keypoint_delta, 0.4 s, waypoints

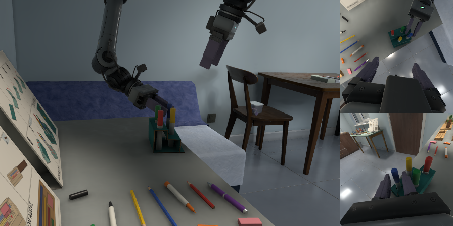R 4 259 974, 81 37 -45, -49 0 -87, 32. L 117 84 868, -30 95 11, 34 0 94, 94. Base. Camera 362, 2 26 96, 100 -6 0

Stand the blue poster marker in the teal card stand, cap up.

R483489511513503524486502475 L500500500 B500500500
